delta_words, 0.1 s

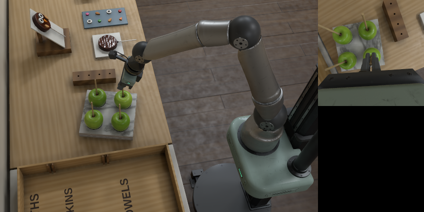R -77 1247 934, -36 93 5, 14 0 99, 5. Camera 1389, 5 83 56, 100 -6 0

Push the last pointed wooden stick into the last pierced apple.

R down 21 tipaway 0 close 5
